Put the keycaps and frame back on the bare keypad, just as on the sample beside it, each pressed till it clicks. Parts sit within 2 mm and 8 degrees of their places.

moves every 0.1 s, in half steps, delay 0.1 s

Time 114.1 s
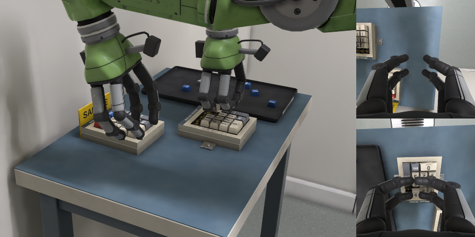C526 R522601463508600497455501411000t518490628i518505627m482513631r482487631e592551474 L481588421532595495457510410030t518523646i518477647m482477647r482523647e535529401

R502498502
hold
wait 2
R502500502
hold
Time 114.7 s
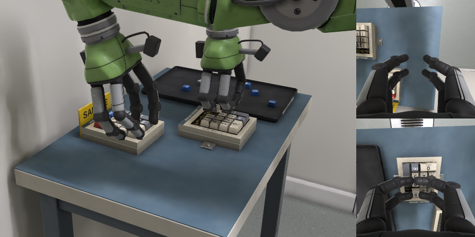C526 R522601464508600496455500411000t518490628i518505627m482513631r482487631e593551474 L481588421532595495457510410030t518523646i518477647m482477647r482523647e535529401

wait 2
R502508502
R502516500
R502514500
R500504500500500502500
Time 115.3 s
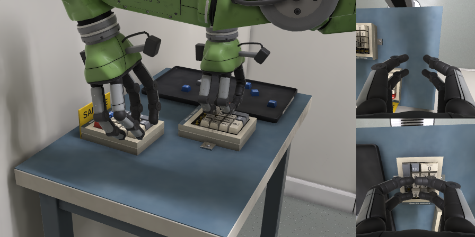C526 R522603464508600496455500411000t518490628i518505627m482513631r482487631e593551474 L481588421532595495457510410030t518523646i518477647m482477647r482523647e535529401

hold
hold
R504502501
Rt500497501i500503501m500495497r500505497
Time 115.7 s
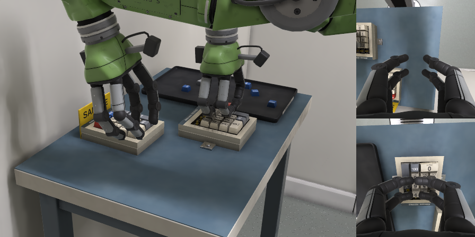C526 R521604464508600496455500411000t518490628i518505627m482513631r482487631e593552474 L481588421532595495457510410030t518523646i518477647m482477647r482523647e535529401

Rt500493502i500510503m500502499r500498499
Rt500490503i500514504m500506500r500494500
Rt500492502i500512503m500507500r500493500
R502496502
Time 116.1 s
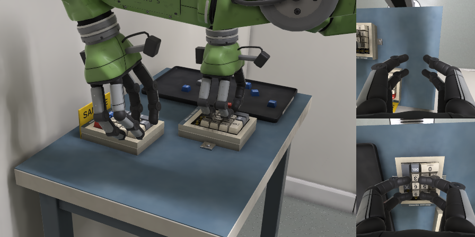C526 R521604464508600496455500411021t518481631i518518630m482518630r482482630e593552474 L481588421532595495457510410030t518523646i518477647m482477647r482523647e535529401

R501488512500502500500
R500480527500504500500r500499500
R499478549500508498500
R498482570500510498500
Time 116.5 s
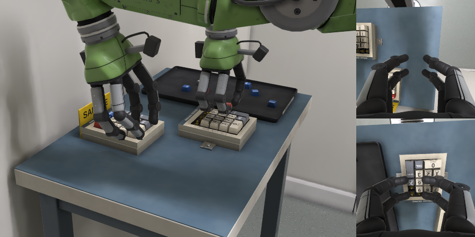C526 R521601469508600496452500412024t518480631i518520630m482520630r482480630e592551475 L481588421532595495457511410030t518523646i518477647m482477647r482523647e535529401

R497488593499514496500
R496492608497516497500
R496496616498516498500
R496500616500516498500
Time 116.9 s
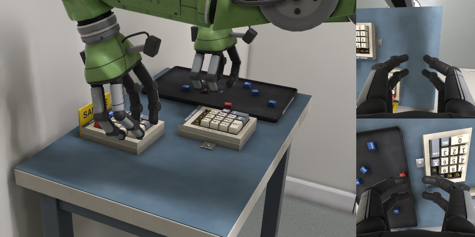C526 R520599490509599493443499418024t518480631i518520630m482520630r482480630e589549482 L481588421532595495457511410030t518523646i518477647m482477647r482523647e535529401

R497508613499516496500
R496514610500516498500
R496522597500514498500
R498526580502512498500
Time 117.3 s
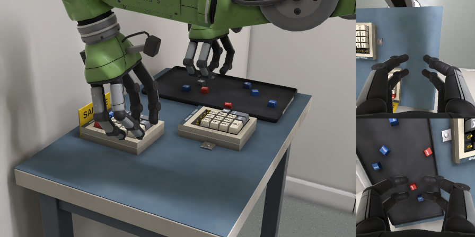C526 R518603514511599490433500425024t518480631i518520630m482520630r482480630e584547491 L481588422532595495457510410030t518523646i518477647m482477647r482523647e535529401

R500528553502508500500
R501528531
R501518512
hold
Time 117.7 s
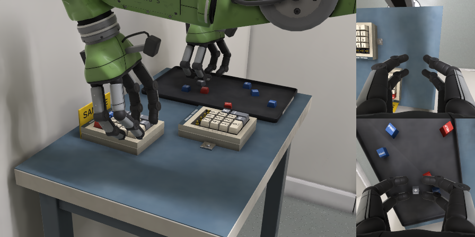C526 R518608521511599490432500427024t518480631i518520630m482520630r482480630e582546495 L481588422532595495457510410030t518523646i518477647m482477647r482523647e535529401

R502498498
R503498497500502500500
hold
hold
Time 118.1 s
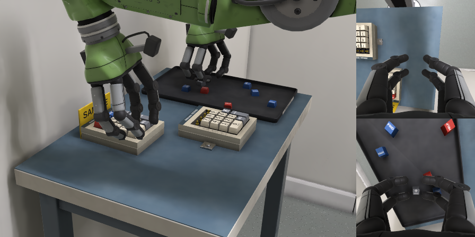C526 R518608520511599490431500428024t518480631i518520630m482520630r482480630e582546494 L481588422532595495457510410030t518523646i518477647m482477647r482523647e535529401

R502510500t500504500i500497500m500497500r500503500
R502520500t500506500i500495500m500492500r500505500
R502518500m500495500
Rt500504500i500495500m500495500r500505500
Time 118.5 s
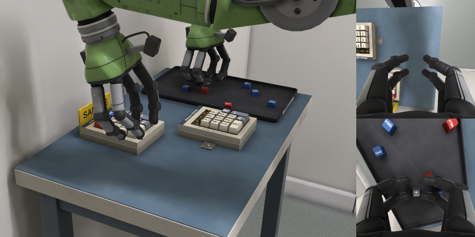C526 R518611520511599490431500428015t518485631i518516631m482515630r482483630e582546495 L481588422532595495457510410030t518523646i518477647m482477647r482523647e535529401

Rt500503500i500495500m500495500r500505500
Rr500505500
R504498499500502500500t500503500i500497500m500497500
Rt500500499i500498499m500497498r500503498
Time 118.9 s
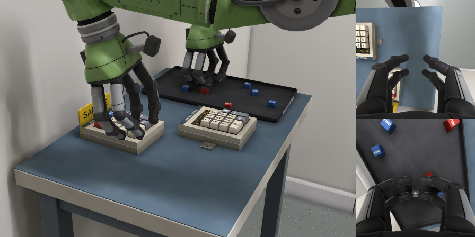C526 R518611520511599490430500428007t518488631i518511631m482513631r482486631e582546494 L481588422532595495457510410030t518523646i518477647m482477647r482523647e535529401

Rt500501498i500496497m500494496r500506496
Rt500501497i500495496m500492495r500507495
Rt500502498i500495497r500508496
Rr500508496
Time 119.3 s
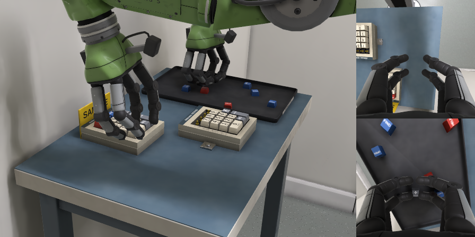C526 R518611520511599490430500428002t518489628i518507627m482513630r482486630e582546494 L481588422532595495457510410030t518523646i518477647m482477647r482523647e535529401

hold
hold
R502494500
R502486498500496500500
R503474493500484500500
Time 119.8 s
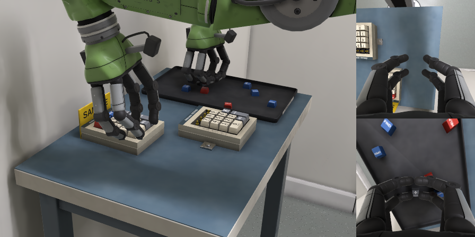C526 R518609520511599490432500427000t518490628i518505627m482513630r482486630e582546494 L481588422532595495457510410030t518523646i518477647m482477647r482523647e535529401

R507464486500468500500
R509462477500444500500
R511466467500424500500
R510474461500408500500
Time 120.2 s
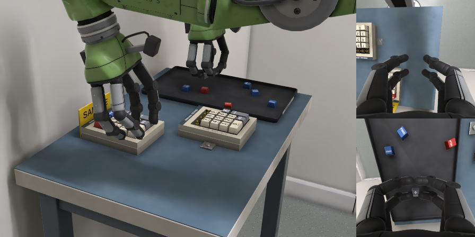C526 R520603516513599494461500408000t518490628i518505627m482513630r482486630e583546491 L481588422532595495457510410030t518523646i518477647m482477647r482523647e535529401

R509480459500400500500
R507484459500396498500
R505486460500396498500
R501488459500396500500
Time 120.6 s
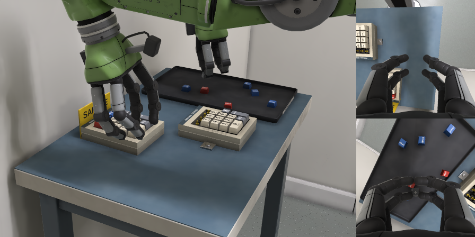C526 R521599508514599505533500405000t518490628i518505627m482513630r482486630e587545486 L481588421532595495457510410030t518523646i518477647m482477647r482523647e535529401

R498492457500396500500
R496494456500396500500
R494494454500396500500
R493496452500396500500
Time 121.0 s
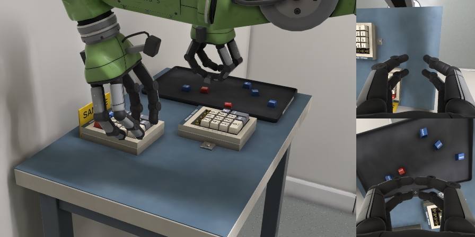C526 R519598499507599513588500453000t518490628i518505627m482513630r482486630e591545481 L481588421532595495457510410030t518523646i518477647m482477647r482523647e535529401

R493496450500398500500
R492498446500398500500
R491500443498396500500
R492504440498396500500
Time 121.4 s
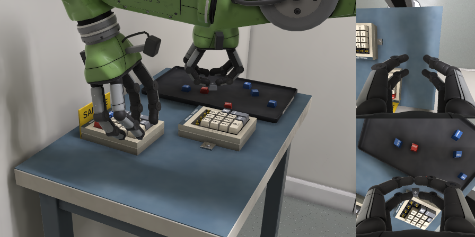C526 R517598488496599515597500525000t518490628i518505627m482513630r482486630e596545477 L481588421532595495457510410030t518523646i518477647m482477647r482523647e535529401

R494504440500398500500
R497506443500410500500
R497506451498424500500
R498508464498442500500
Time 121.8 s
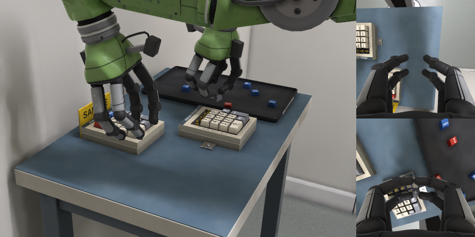C526 R515599476489599510562500579000t518490628i518505627m482513630r482486630e599546475 L481588421532595495457510410030t518523646i518477647m482477647r482523647e535529401

R500512473500458500500e505494497 Le498502500
R503508485500478500500
R503502495
hold
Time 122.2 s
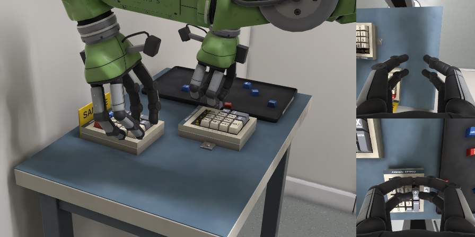C526 R515601472487599507545499589000t518490628i518505627m482513630r482486630e600545475 L481588421532595495457511410030t518523646i518477647m482477647r482523647e535529401

hold
R502508502
R502516502
R502514500
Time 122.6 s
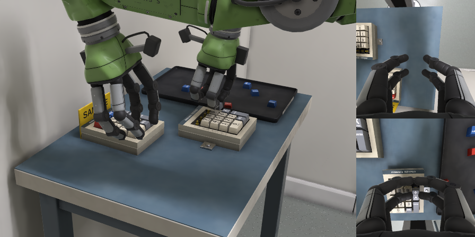C526 R515603473487599507545500589000t518490628i518505627m482513630r482486630e600545475 L481588421532595495457510410030t518523646i518477647m482477647r482523647e535529401

R502504500
hold
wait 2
R502500502i500501500m500493496r500507496
R502502502t500496501i500507502m500499498r500502498
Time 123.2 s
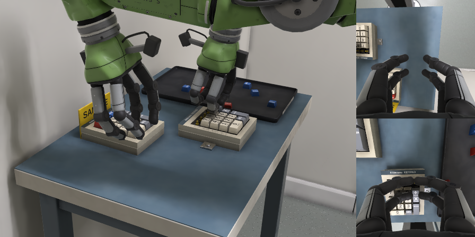C526 R515604473487599507545500589000t518490628i518506627m482513630r482486630e600546475 L481588421532595495457510410030t518523646i518477647m482477647r482523647e535529401

Rt500492503i500512504m500505500r500496500
Rt500491502i500513503m500507500r500494500
Ri500510502m500508501r500493501
R504496501498502500500m500504500
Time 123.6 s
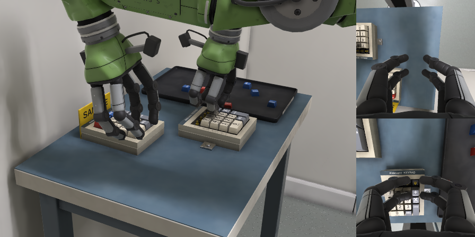C526 R515604473487599507545500589021t518481630i518518630m482518630r482482630e600546475 L481588421532595495457510410030t518523646i518477647m482477647r482523647e535529401

R506486507498510500500r500498500
R509478514500522500500
R514476527500540502500
R519482539500556500500
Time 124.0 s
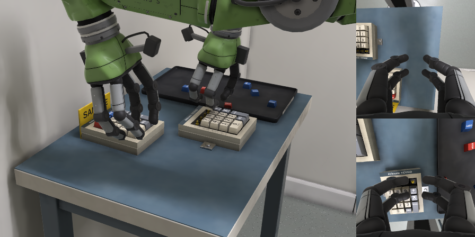C526 R517600475488599508559501581024t518480630i518520630m482520630r482480630e601545475 L481588421532595495457510410030t518523646i518477647m482477647r482523647e535529401

R528490549500574500500
R530496553500584500500
R533506556500590500500
R533512554502588498500
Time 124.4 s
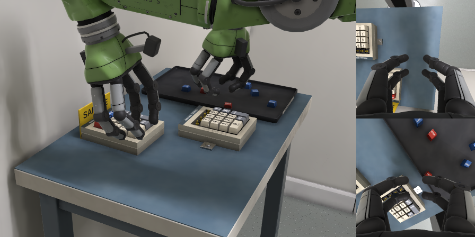C526 R522600486494599513593501536024t518480630i518520630m482520630r482480630e603546477 L481588421532595495457510410030t518523646i518477647m482477647r482523647e535529401

R531522546502580498500
R526528535500566500500
R520534524500546500500
R511532514500526500500
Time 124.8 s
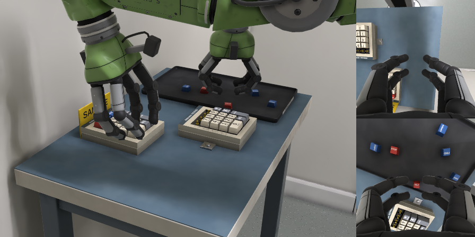C526 R528605494501599514599500489024t518480630i518520630m482520630r482480630e604548478 L481588422532595495457510410030t518523646i518477647m482477647r482523647e535529401

R505520505502510500500
hold
hold
hold
